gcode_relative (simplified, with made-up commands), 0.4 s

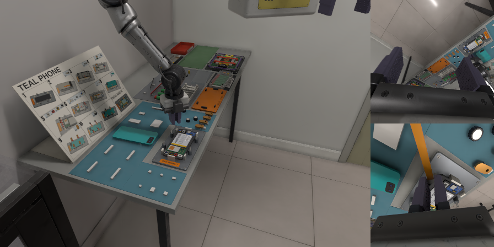R 186 -439 865, 0 0 -100, -15 99 0, 11. L 444 -66 1290, 0 0 -100, 0 -100 0, 94. Base. Camera 1007 -599 1413, -80 20 -56, 24 97 0

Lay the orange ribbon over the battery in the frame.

T1 G91 G1 X95.7 Y-2.9 Z-0.5 A0.0 B0.2 C-30.6 S8.2
